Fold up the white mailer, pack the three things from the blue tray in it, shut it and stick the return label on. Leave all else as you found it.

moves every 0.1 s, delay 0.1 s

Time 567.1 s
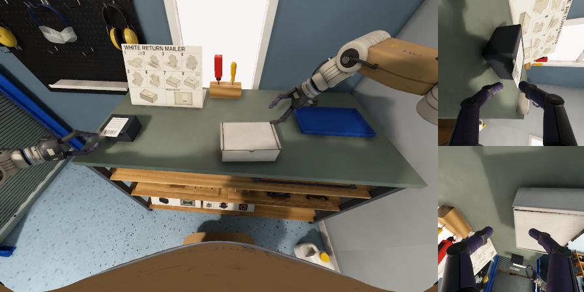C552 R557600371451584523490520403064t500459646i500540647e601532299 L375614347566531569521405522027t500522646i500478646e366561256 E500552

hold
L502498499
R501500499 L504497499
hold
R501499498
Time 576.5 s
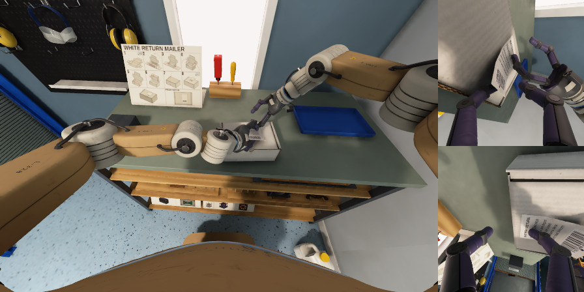C552 R539607372451584522491520403063t500459646i500539647e589537304 L534603345560549563519414548032t500521646i500472646e433564301 E500552

Li500504501
Li500504500
Ri500504501 Li500504500
Li500504500
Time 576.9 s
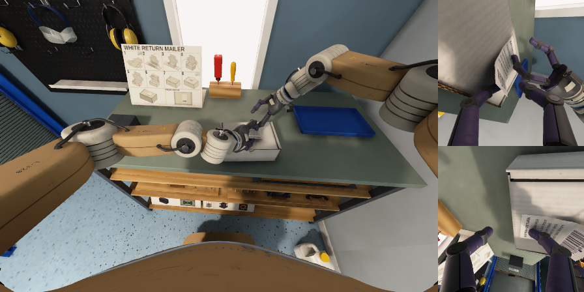C552 R539607372451584522491520403063t500459646i500539646e590537304 L534603345560549563519414548028t500521646i500477647e433564301 E500552

R500504498i500505501 Li500503500
hold
hold
hold
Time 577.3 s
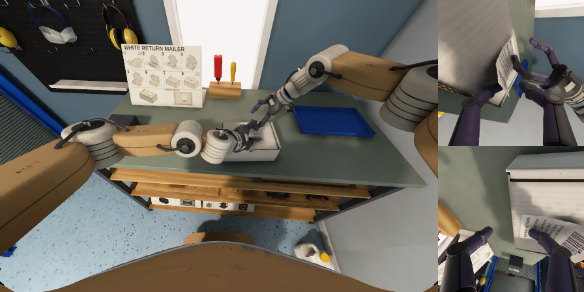C552 R539607372451584522491520403063t500459646i500539646e590537304 L534602345560549563519414548025t500521646i500480647e433564301 E500552

hold
L499499499
Ri500506502 L498499499
Li500499500
Li500499499
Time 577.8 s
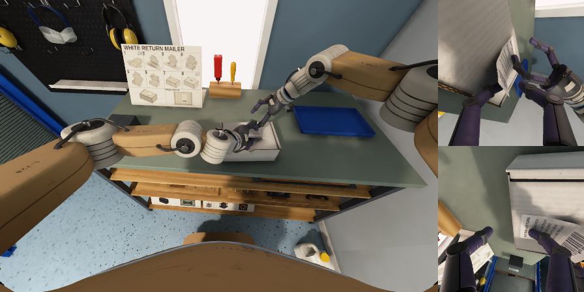C552 R539607372451584522491520403063t500459646i500539647e590537304 L534603345560549563519414548025t500521646i500480647e433564301 E500552

Ri500507501
hold
hold
L498498487
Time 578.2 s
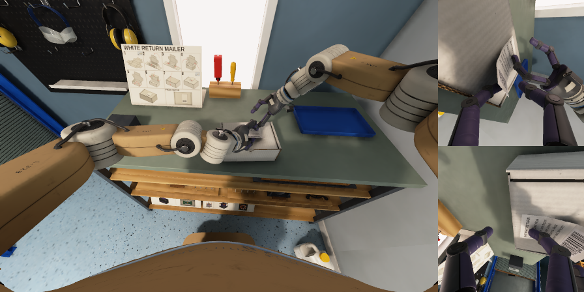C552 R539607372451584522491520403063t500459646i500539647e590537304 L534603345560549563519414548026t500521646i500479646e433564301 E500552

Ri500507501 L498497475
L499496470
L499497473i500500501
L499498483
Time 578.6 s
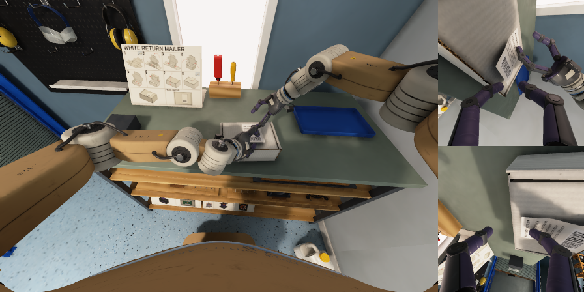C552 R539607372451584522491520403064t500459646i500540647e590537303 L534602335560549563519414548026t500521646i500479646e432565300 E500552

hold
hold
hold
hold
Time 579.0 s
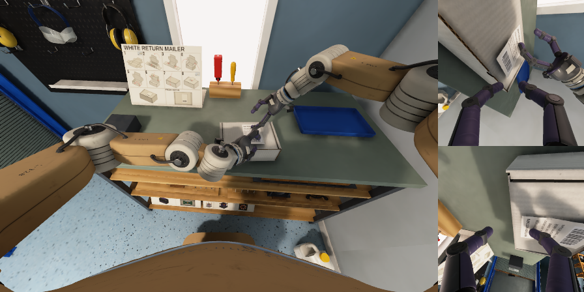C552 R539607372451584522491520403064t500459646i500540647e590537304 L534602332560549563519414548026t500521646i500479647e432566300 E500552

hold
hold
L487497500500505499500
R500502497 L475495500500510497500
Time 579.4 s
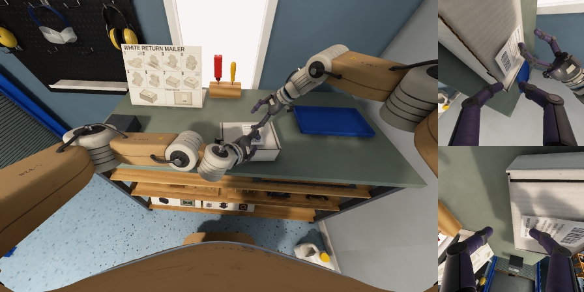C552 R539607372451584522491520403064t500459646i500540647e590537304 L533602332561549563519414548026t500521646i500479647e432566300 E500552

R499496493 L467494500500513496500
R499491488501501500500 L465493500500514496500
R500492480i500503500 L464492500500514496500
R500498476i500497499 L465492500500514496500
